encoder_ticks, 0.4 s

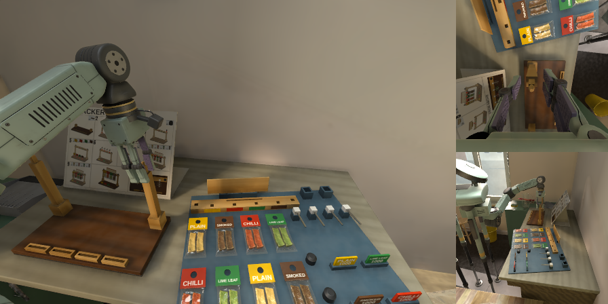R joints -65 113 68 87 60 110 76, 685 113 222, -3 -11 -99, -94 34 -1, 42. Torso joints 609. Base. Head -11 29. Camera 245 -17 504, 85 -17 -49, -19 -98 0
1310,3333,2818,3035,2730,3299,2917,42,609,0,0,2048,1923,2383

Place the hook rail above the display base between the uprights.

1341,3384,2795,3024,2689,3321,2850,51,609,0,0,2048,1923,2383
